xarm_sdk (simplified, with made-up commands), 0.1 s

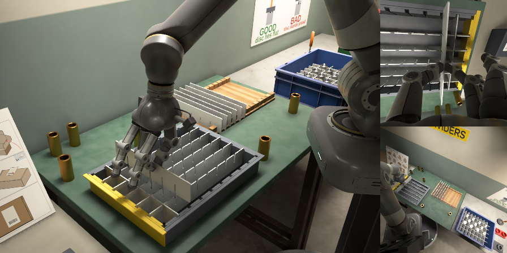R 560 112 977, 8 11 -99, 61 78 14, 0, tips 0 -10 175, 30 95 176, 0 9 177, -30 94 177. Base. Camera 433 822 1501, 5 -86 -51, -100 -7 2
arm.set_servo_cartesian([559.9, 112.3, 976.8, 172.0, -0.4, 142.1])
arm.set_gripper_position(0)
arm.move_thumb(0.0, -10.4, 174.6)
arm.move_index(30.3, 94.7, 176.1)
arm.move_middle(0.0, 8.7, 176.9)
arm.move_ring(-30.3, 94.3, 176.7)
base.move(0.0, 0.0, 0.0)

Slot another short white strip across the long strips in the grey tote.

arm.set_servo_cartesian([560.1, 110.8, 974.7, 172.0, -0.4, 142.1])
arm.move_thumb(0.0, 9.3, 163.6)
arm.move_index(30.3, 94.4, 176.2)
arm.move_middle(0.0, -23.7, 157.6)
arm.move_ring(-30.3, 94.2, 176.8)
base.move(0.1, 0.0, 0.0)
